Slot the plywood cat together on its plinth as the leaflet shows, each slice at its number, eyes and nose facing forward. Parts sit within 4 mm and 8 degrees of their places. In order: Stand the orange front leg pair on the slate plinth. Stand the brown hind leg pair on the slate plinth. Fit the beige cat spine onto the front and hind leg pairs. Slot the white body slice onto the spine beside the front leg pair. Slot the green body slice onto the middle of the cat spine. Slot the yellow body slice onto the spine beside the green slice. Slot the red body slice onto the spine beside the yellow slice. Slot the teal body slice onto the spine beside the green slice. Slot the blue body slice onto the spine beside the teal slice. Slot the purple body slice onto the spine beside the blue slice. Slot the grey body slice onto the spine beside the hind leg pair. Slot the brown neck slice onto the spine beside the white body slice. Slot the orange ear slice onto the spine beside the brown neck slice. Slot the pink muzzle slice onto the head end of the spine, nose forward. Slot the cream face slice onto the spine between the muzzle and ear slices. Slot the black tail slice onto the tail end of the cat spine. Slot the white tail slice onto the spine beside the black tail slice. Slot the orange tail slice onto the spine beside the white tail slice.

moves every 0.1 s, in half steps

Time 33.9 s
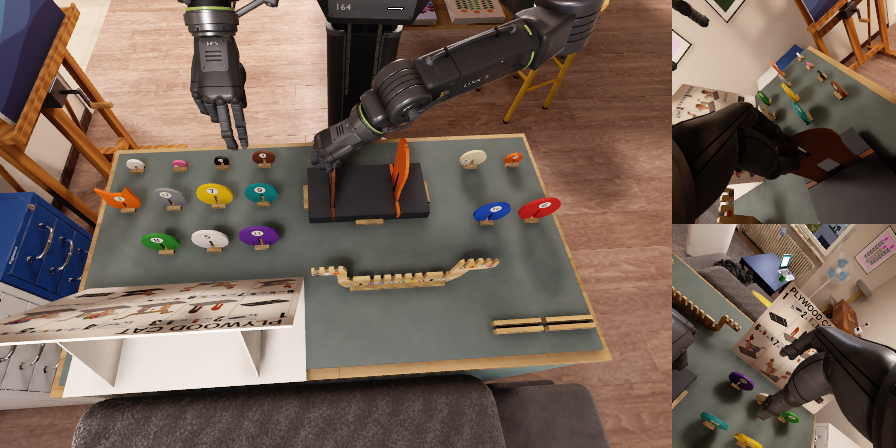C563 R466601343500600500506500400071t513498606i519580607m505584606r492534555l482533550e412573419 L499638351496600500599504514005t513474605i520457606m505454604r492464547l482465543e590586386

L503484503t500504499i500492500m500494500r500501501l500500501
R504498501t500501500i500503499m500497500 L503472503t500503499i500488500r500501504l501502502
R511500494t500507500i500497499m500491500e510492491 L501462503t500500499i500492500m500496501r500501503l500501504
R522500483t500511500i501493499m500488500e524476484 L501458503i500497499r500501506l500501503
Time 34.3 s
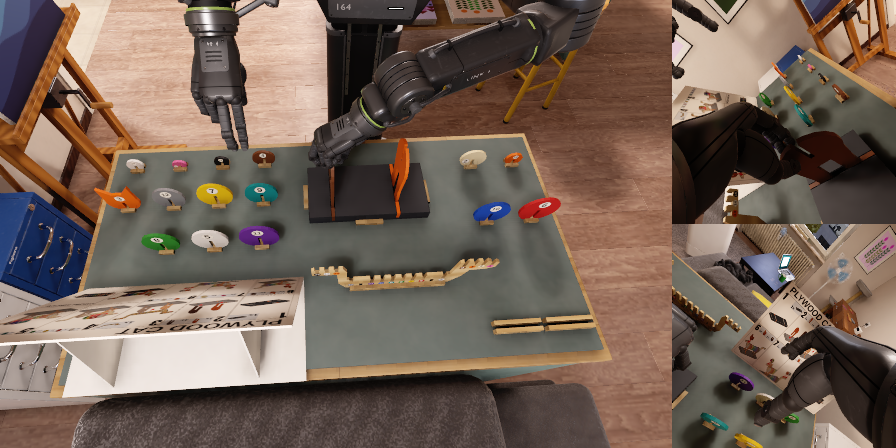C563 R466601343500600500506500400072t513497605i519582607m505581605r492534556l482533550e412573419 L499634351496600500599504514016t513476604i520446606m505449604r492465550l482467545e591584386

R537500465t500510500m500488500e541462473 L507458499500494500500t500498500
R550498451500500500500t500509499i500492499m500488500e555464459 L516462493500486500500m500499500l500500501
R564498435502500501500t500510500i500489500m500488500e572474443 L532470480503476499500r500500502l500500501
R575500424t500510500i500488500m500488500e586486431 L547482469503468499500l500500501
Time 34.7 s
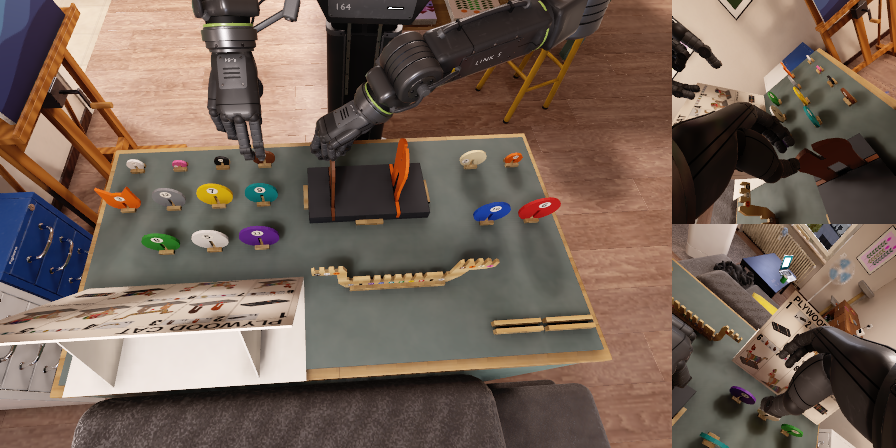C563 R474601334500600501506501400046t513510605i520570605m505566605r492534556l482533550e421566413 L502628350496600500598504522015t513474604i520447605m505447605r492466555l482467547e592580387

R585502417t500511500i500488500m500488500e598496427 L559494459503460499500l500500501
R585504416500500500500t500510500i500488500m500495500e606506428 L568504454501456498500l501500501
R587508416t500510500i500494500m500495500e615514432 L570510453501454498500l501500501
R585518417500500500500t500504500i500494500e622524437 L568514454501454496500l500500501
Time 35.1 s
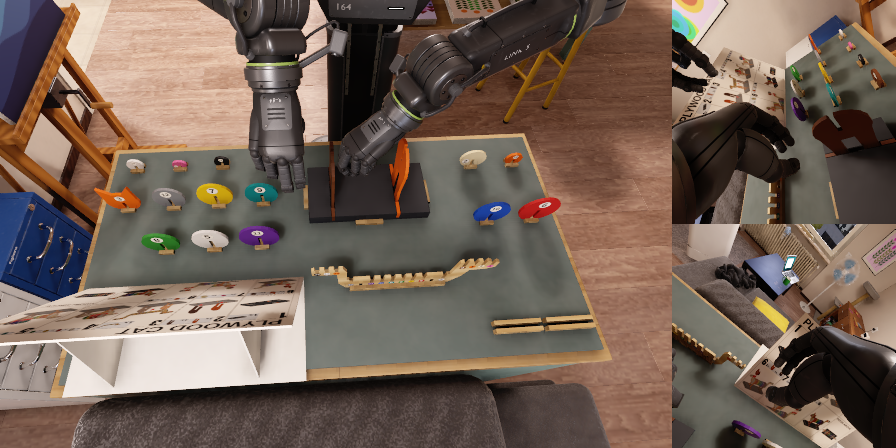C563 R489602319499600503506503400021t513522605i520556606m505556606r492534556l482533550e440566400 L513628341497600501589502546015t513474604i520447605m505447605r492466555l482467549e598576390

R578538423i500498500m500499500 L568518454501454496500l500500501
R569560430500500500500t501510497i499492498m500494498r500500499l501500499 L566520453501456496500l500500501
R553584448t500502500i500499500m500499500r500500499l501500500 L568518454501456498500e512490507
R536602465r500501500 L566518453501454498500e510488508
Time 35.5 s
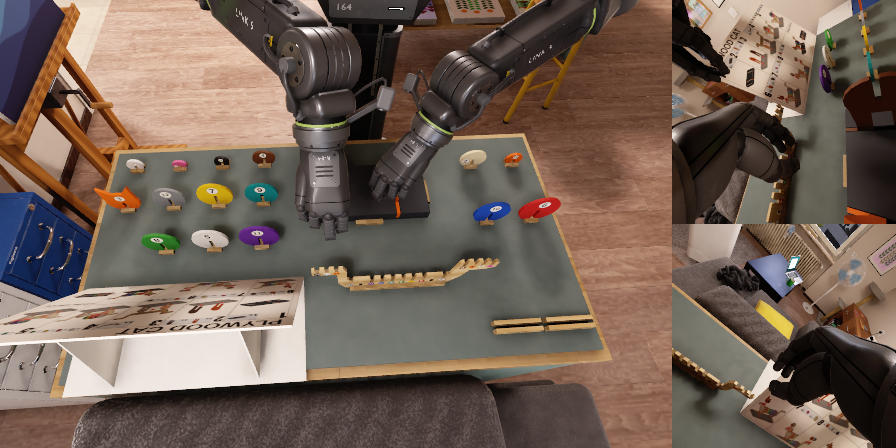C563 R502612306499600504506504400009t513529604i520551605m505551605r492534555l482533550e459574391 L525631332498600502572500569015t513474604i520447605m505447605r492466555l482467550e602574392

R520612482500500500500r500500501 L566518453501454498500e503492503
R507616494m500501500 L565518455501454496500e500498500
R500606500501500498500 L566520453503454497500e496502499
R499590504 L566520453503454497500
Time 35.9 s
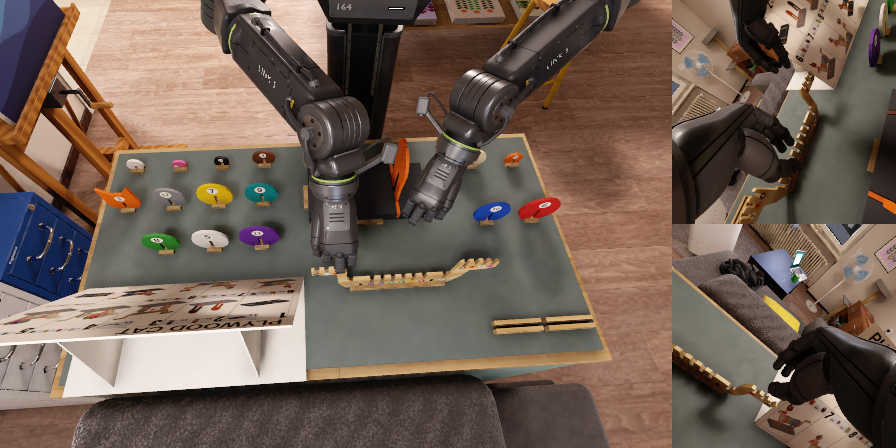C563 R504632303499600505506505400014t513526605i520553606m505553605r492534556l483533550e462584388 L538635324499600503549498587015t513474604i520447605m505447605r492466555l482467550e603573393

R499568504 L566518453501454496500
R499546504500500500500 L568518454501454496500
R499526504 L567518456501456496500
L565518457501456496500e490526487
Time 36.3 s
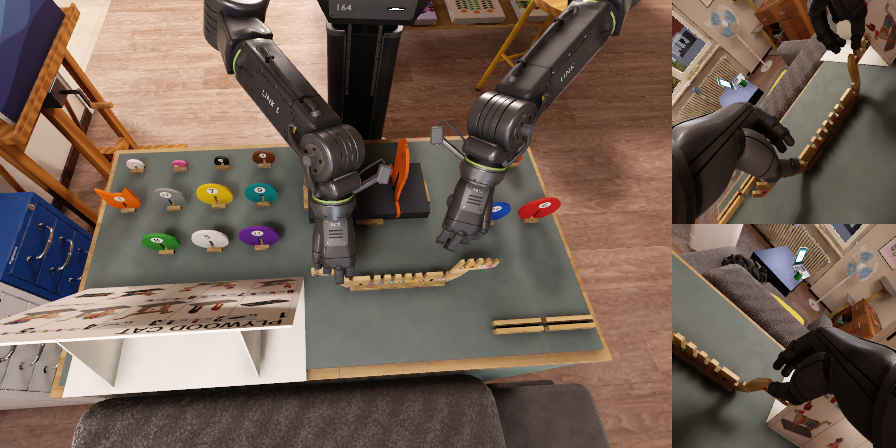C563 R504642303500600505506505400015t513526605i520553606m505553605r492534556l483533550e461589388 L549638316499600504525496597015t513474604i520447605m505447605r492466555l482467550e603574392

L559518459501460496500
L551516464501464498500
L538512474499472497500
L528506483499480497500
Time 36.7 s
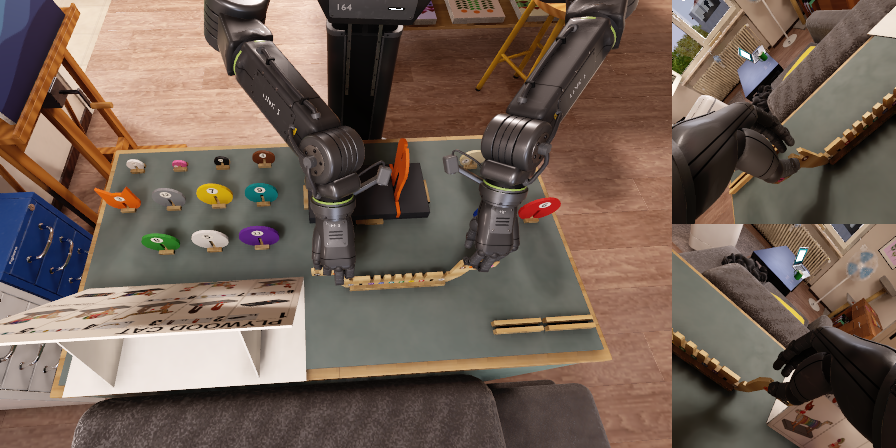C563 R504643303500600505506505400015t513526605i520553606m505553605r492534556l483533550e461589388 L560642308499600506499494600015t513474604i520447605m505447605r492466555l482467550e601578390

L514502493
L505500498500496500500
hold
hold
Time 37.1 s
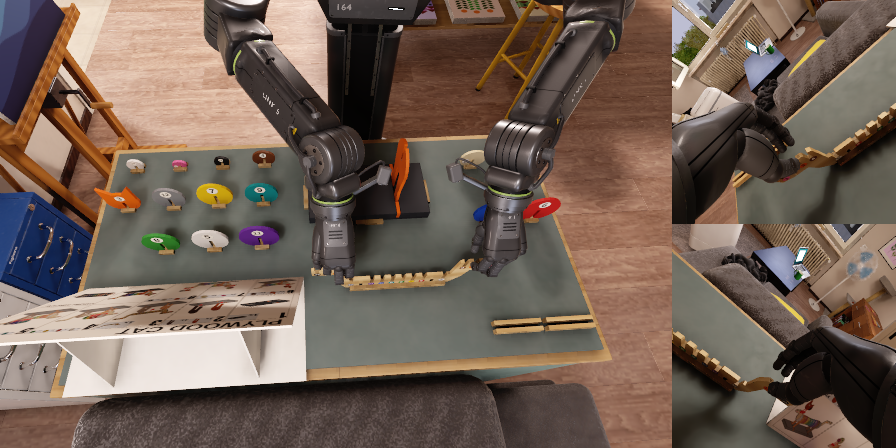C563 R504643303500600505506505400015t513526605i520553606m505553605r492534556l483533550e461589388 L562643306499600506494494600015t513474604i520447605m505447605r492466555l482467550e600579390

hold
hold
hold
R498498506 L497498503
R496498505
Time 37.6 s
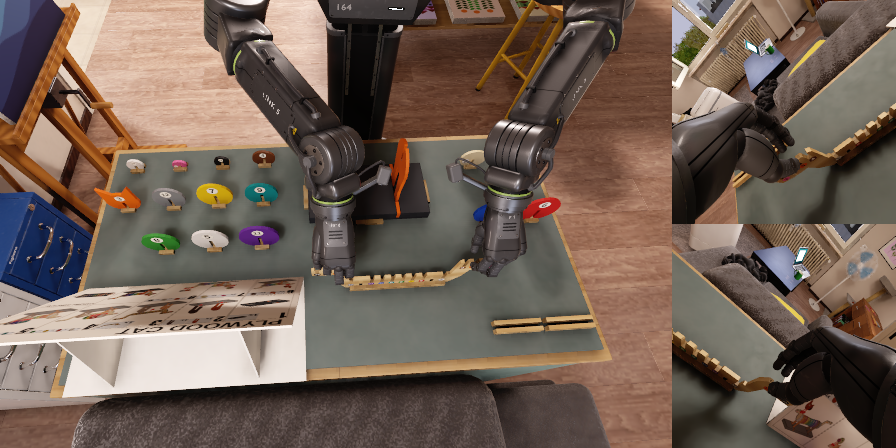C563 R504643303500600505506505400015t513526605i520553606m505553605r492534556l483533550e461589388 L562643306499600506494494600015t513474604i520447605m505447605r492466555l482467550e600579390

hold
L499498504
hold
hold
R500506504 L499506504
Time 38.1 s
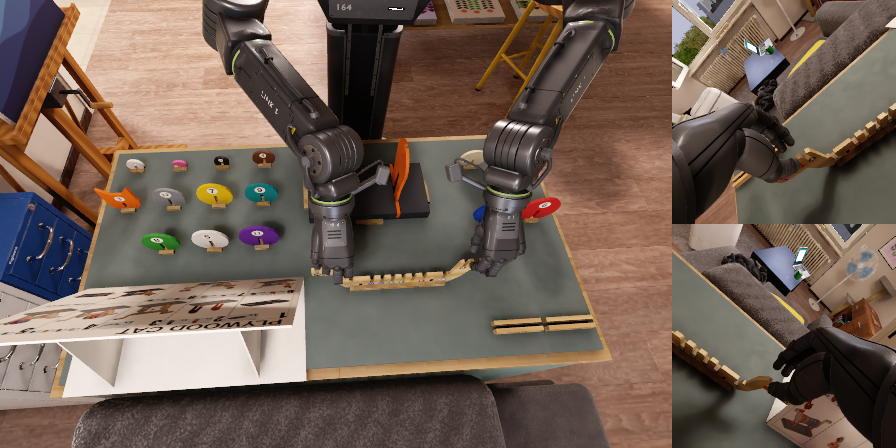C563 R504643303500600505506505400015t513526605i520553606m505553605r492534556l483533550e461589388 L562643306499600506494494600015t513474604i520447605m505447605r492466555l482467550e600579390

R502514505 L496516505
R503522503 L494526504
R503526503 L494532504498500499500
R501528503 L497534503
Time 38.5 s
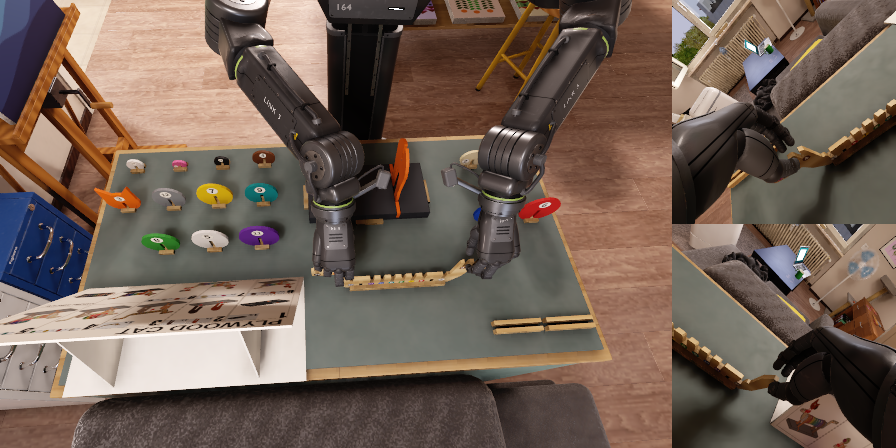C563 R504646303500600505506505400015t513526605i520553606m505553605r492534556l483533550e461591388 L561647306500600505494495600015t513474604i520447605m505447605r492466555l482467550e600581389

R499528504 L499532504
R499526504 L499528504
R499520504 L499524504
R500512504 L501514503
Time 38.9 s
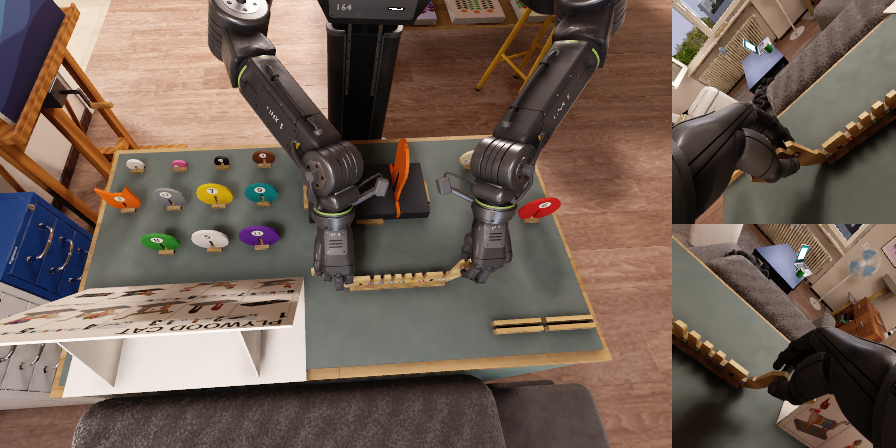C563 R504651303500600505506505400015t513526605i520553606m505553605r492534556l483533550e462594387 L561652306500600505494495600015t513474604i520447605m505447605r492466555l482467550e599583389

L501506503
hold
Rt500504500i500496500m500497500 Lt500498500i500502500m500502500
Rt500506500i500494500m500495500 Lt500496500i500504500m500505500
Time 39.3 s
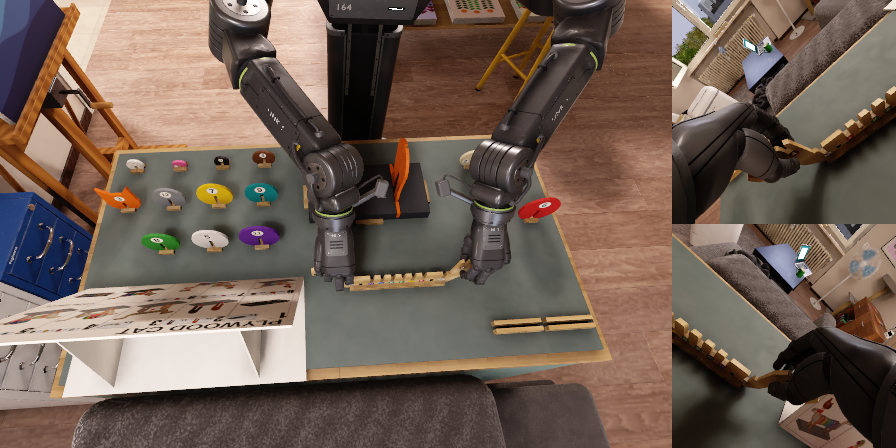C563 R504652303500600505506505400013t513527605i520552606m505552605r492534556l483533550e462594387 L561653306500600505494495600014t513474604i520447605m505447605r492466555l482467550e599584388

Rt500506500i500494500m500495500
Rt500506500i500494500m500495500 Lt500496500i500504500m500505500
Ri500493500m500495500 Lt500496500i500504500m500505500
Rt500503499i499497499m500499499 Li500504500m500505500
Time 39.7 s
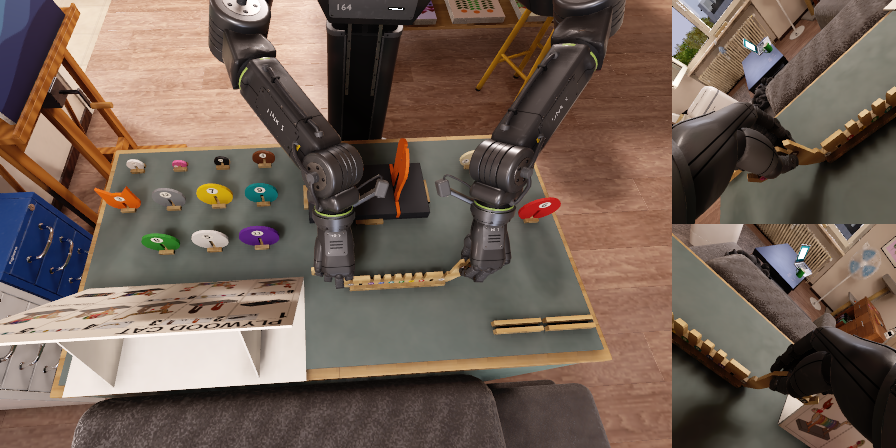C563 R504652303500600505506505400003t513531606i521546606m505547606r492534556l483533550e462594387 L561653306500600505494495600005t513470604i520452605m505453605r492466555l482467550e599584388

R499500504t501508497i499496498m500498498r500500499l500500499 Lt500501500i500505500m500500499
Rt501513495i498495497m500497497r500500497l500500498 Li500505500m500499500
Rt501515494i498493497m500495497 Lt500494498i500501499m500503499
Rt501514495m499495498r500500497l501500498 Lt501488496i499502498m499506498r500500498l500500498
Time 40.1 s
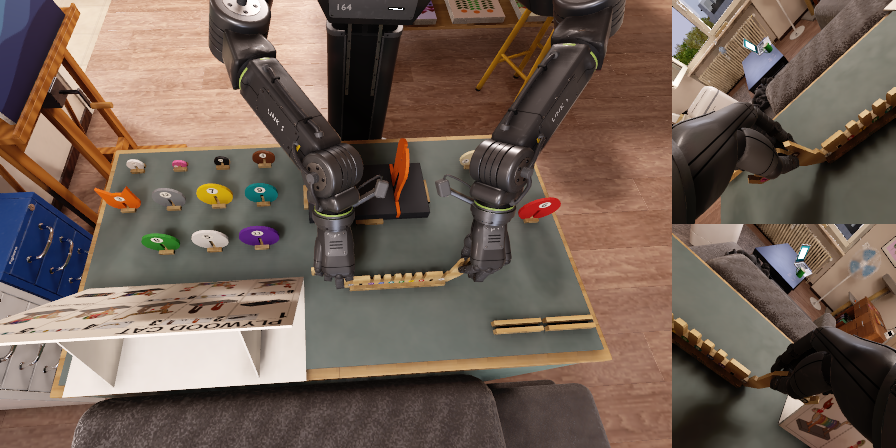C563 R504652303500600505506505400002t513532605i520546606m506547605r492534554l482533549e462594387 L561653306500600505494495600004t513471605i520455606m506454605r492466555l482467550e599584388

Rl501500498 L499498504t501485495i498504497m499507497
Rr500500498 Lt501487496i498505498r500500497l501500498
Rm500495498r500500498l500500498 Ll501499498
Lr500500498
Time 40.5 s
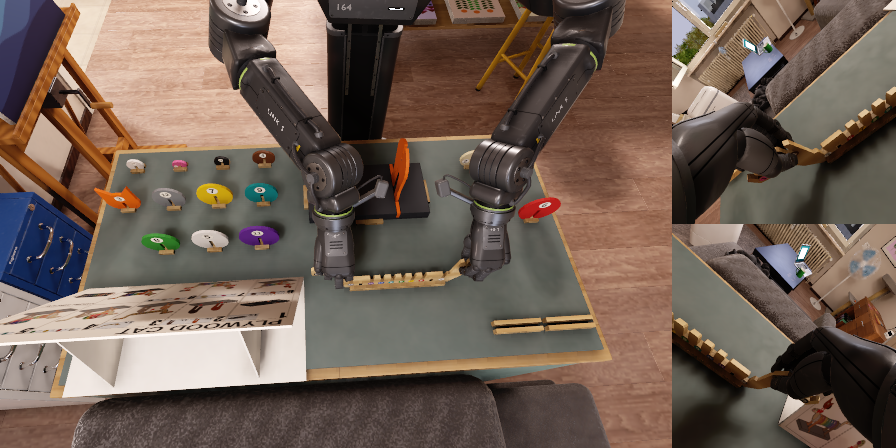C563 R504652303500600505506505400002t512532605i520546606m505547605r492533551l483533546e462594387 L561653306500600505494495600002t513469604i519454605m505455605r492466552l482466547e599584388

Rr500500498l500500498 Li499506498r500500498l500500498
hold
Lr500500498l500500498
R499492504r500501498l500501499e507498499 L500492504e497502497
R499482504e507488499 L500482504r500500498l500499498e497492497
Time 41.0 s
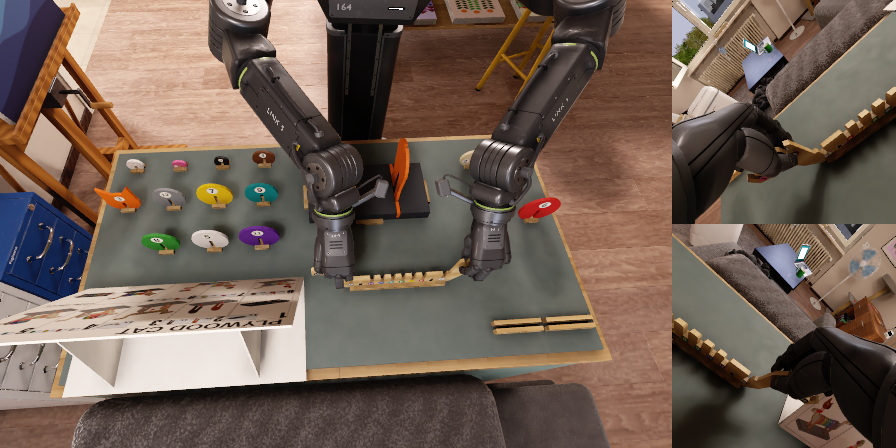C563 R504651303500600505506505400002t513533605i520546606m505547605r492534549l482534544e462594387 L561653306500600505494495600002t513469604i519454605m505455605r492466550l482466544e599584388

R499468504e507476499 L500470504e495478496
R499456504e507466499 L499458504e494466498
R499446504e504458500 L499446504t501489496r500499499l500499499e494460498
R499448504e504458500 L499446502e494460498
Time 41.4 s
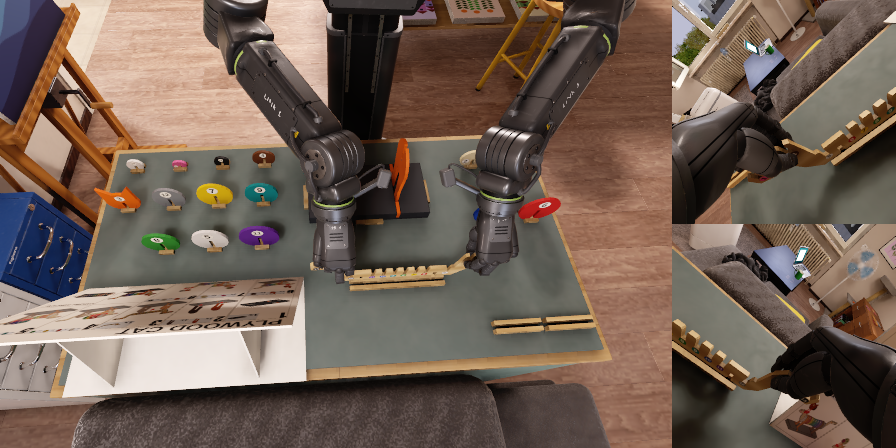C563 R504645303500600505506505400002t513533605i520547606m505547605r492534548l482534544e462587387 L561646306500600505494495600002t513469604i519454605m505455605r492466548l482465543e599578389

R499450504t501512495r499501499l500501499e504460500 L501450503e495462496
R499452504e507460499 L499452502e495460496
R499448504e507456499 L499448504r499499499e495456496
R499448504e506454500 L499446504e494454498
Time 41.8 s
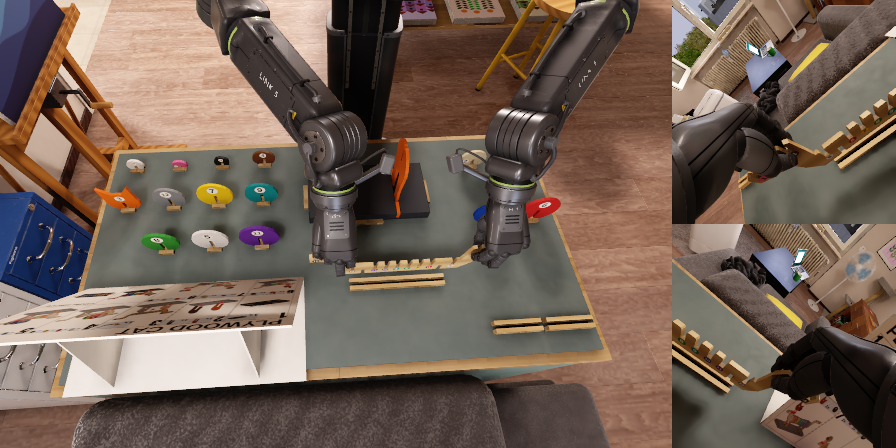C563 R504635303500600505506505400002t513533604i520547606m505547605r491535547l482535543e462579387 L561636306500600505494495600002t513469604i519454605m505455605r492465547l482465543e600569389

R498452506e506460500 L500452504e497460497
R498452506e507460499 L500452504e495460496
R499454504e507460499 L501454503e494460498
R499456504e507462499 L499456502e494462498
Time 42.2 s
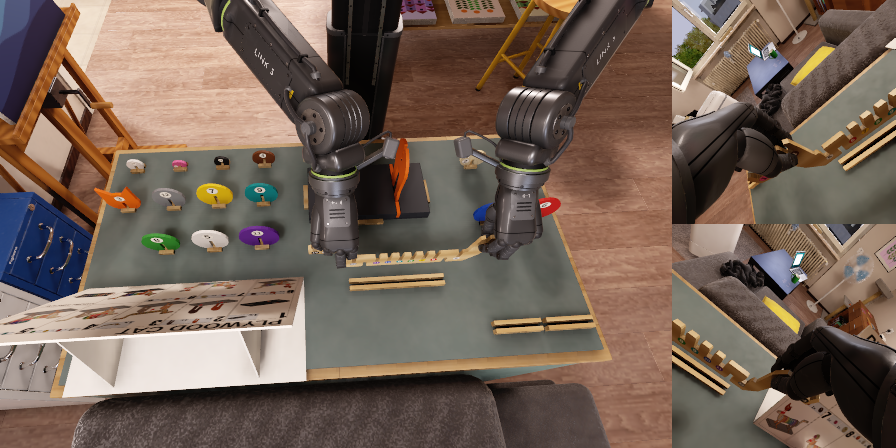C563 R504626303500600505506505400002t513533604i520547606m505547605r491535547l482535543e461570387 L561628306500600505494495600002t513469604i519454605m505455605r491465547l482465542e600561389

R499454504e507462499 L499454502e495462496
R499450504e507458499 L499452504e495458496
R499446504e507452499 L500446504e495454496
R499448504e507454499 L500448504e494454498
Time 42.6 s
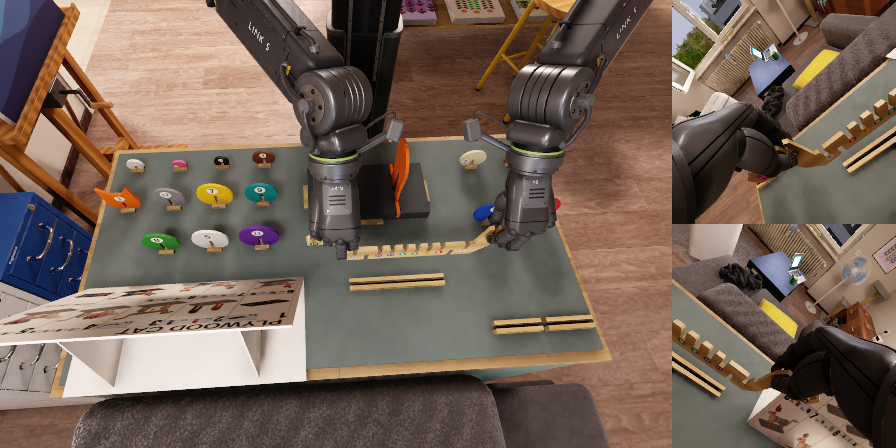C563 R504619303500600505506505400002t513533604i520547606m505547605r491535547l482535543e461562387 L561620306500600505494495600002t513469604i519454605m505455605r491465547l482465542e600552389

R499450504e507458499 L500450504e493458495
R499452504e507458499 L499452504e493458497
R498454506e507460499 L499452504e495460496
R498452506e507456499 L499450504e495458496
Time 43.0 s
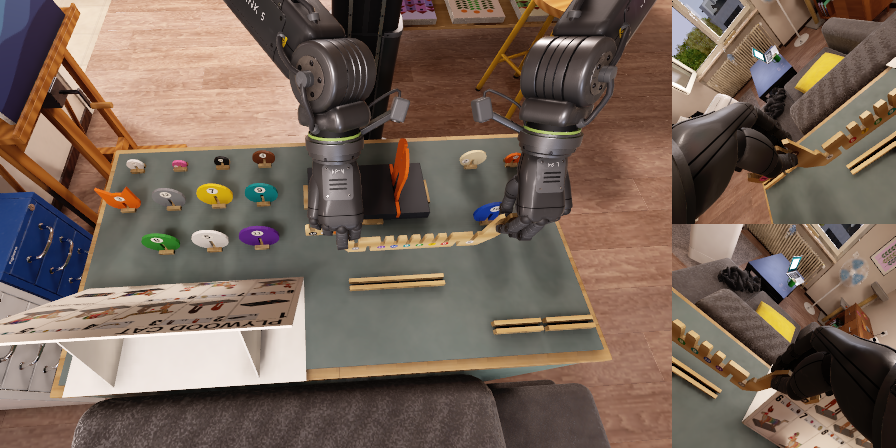C563 R504609303500600505506505400002t513533604i520547606m505547605r491535547l482535543e461553387 L561610306500600505494495600002t513469604i519454605m505455605r491465547l482465542e600543389

R498452506e507456499 L500452504e493458495
R499458504e509462499 L500460504e491462494
R499472504e509474499 L500472504e491474494
R499484504
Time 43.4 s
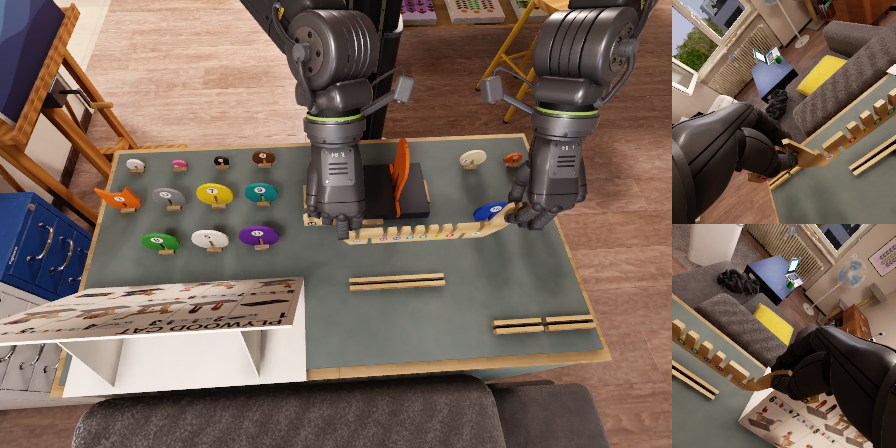C563 R504603303500600505506505400002t513533604i520547606m505547605r491535547l482535543e462545387 L561604306500600505494495600002t513469604i519454605m505455605r491465547l482465542e600535389

L499494502
Lt500489496m500507496r500499500
hold
hold
hold
